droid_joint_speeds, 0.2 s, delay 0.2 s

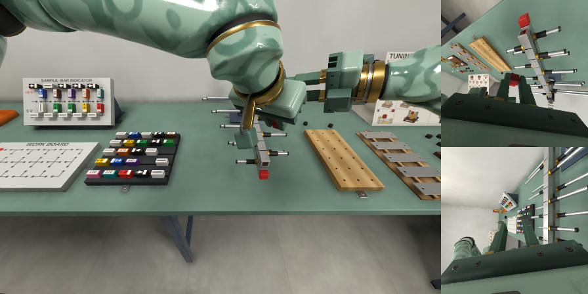R joints 100 40 -70 96 -71 46 19, 599 -17 276, 21 93 -29, 35 -35 -87, 32. L joints 142 24 -105 116 -113 68 59, 522 -5 234, 53 -33 -78, 38 92 -12, 19. Torso joints 194. Base. Head 17 43. Camera 213 24 431, 70 22 -68, 29 -96 0

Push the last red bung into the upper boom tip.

[0.00, 0.00, 0.00, 0.00, 0.00, 0.00, 0.00, 0.71, 0.04, -0.34, 0.02, -0.08, 0.20, 0.45, 0.51, 1.00, 0.000, 0.000, 0.000, 0.00, 0.00, 0.00]
